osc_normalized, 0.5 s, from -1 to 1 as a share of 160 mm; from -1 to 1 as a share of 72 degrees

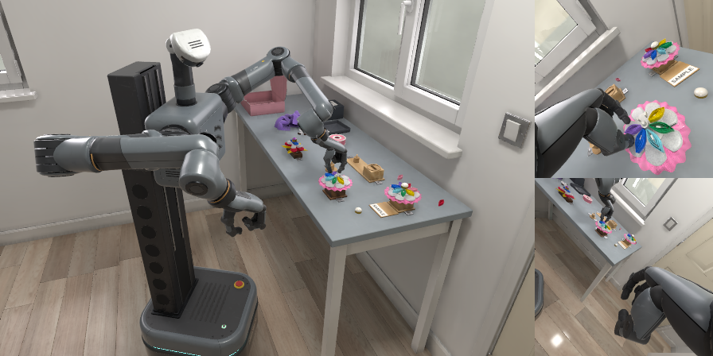R 343 -405 203, -1 0 -100, 74 67 -1, 8, tips 17 29 108, 25 63 109, 6 44 75, -13 40 67. L 534 170 86, 0 -1 -100, -87 -49 0, 8, tips 17 -29 124, 25 -64 125, 6 -43 73, -13 -40 65. Base. Camera 546 -1100 757, -18 85 -49, 98 20 -1

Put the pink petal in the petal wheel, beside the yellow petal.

[0.000, 0.000, 0.000, 0.000, 0.000, 0.000, 0.84, 0.000, 0.000, 0.000, 0.000, 0.000, 0.000, 0.000, 0.000, 0.000, 0.000, 0.000, 0.000, 0.003, 0.017, 0.069, 0.000, 0.000, 0.000, 0.84, 0.000, 0.000, 0.000, 0.000, 0.000, 0.000, 0.000, -0.004, 0.006, 0.001, 0.003, 0.009, 0.000, 0.000, 0.000]
